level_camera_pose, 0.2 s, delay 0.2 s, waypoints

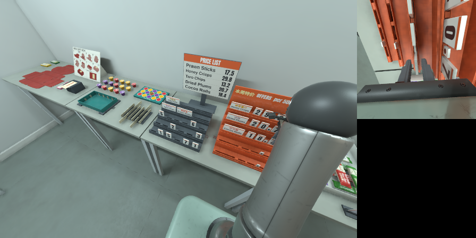R 509 538 346, 0 100 0, 42 0 91, 22. Base. Camera 683, 0 73 68, 100 0 0
R627634337500600500542500591022 B500500500

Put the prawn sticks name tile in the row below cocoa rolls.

R627629337500600500542500591022
